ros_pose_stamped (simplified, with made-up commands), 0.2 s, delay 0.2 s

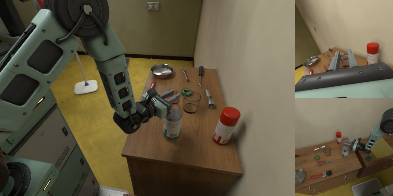R 605 318 271, 66 75 -4, 75 -66 0, 24. Camera 607 -199 679, -16 75 -64, 98 19 -3
pose: {position: {x: 0.6048, y: 0.3178, z: 0.2711}, orientation: {x: -0.655, y: -0.298, z: -0.632, w: 0.288}}
gripper: {position: 0.0237}

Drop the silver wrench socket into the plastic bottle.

pose: {position: {x: 0.5874, y: 0.2982, z: 0.3137}, orientation: {x: -0.656, y: -0.298, z: -0.631, w: 0.288}}
gripper: {position: 0.0874}
